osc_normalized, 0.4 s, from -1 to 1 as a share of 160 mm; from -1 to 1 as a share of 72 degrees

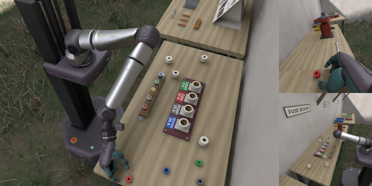R 467 -416 25, 70 -19 -69, -26 -97 0, 26, tips 15 18 124, 15 75 125, 6 43 75, -10 40 66, -22 39 60. Base. Camera 618 -614 848, -23 57 -79, 93 37 0

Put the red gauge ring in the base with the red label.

[0.022, -0.006, 0.059, 0.000, 0.000, 0.000, 0.46, 0.000, 0.000, 0.000, 0.000, 0.000, 0.000, 0.000, 0.000, 0.000, 0.000, 0.000, 0.000, 0.000, 0.000, 0.000, 0.000, 0.000, 0.000]
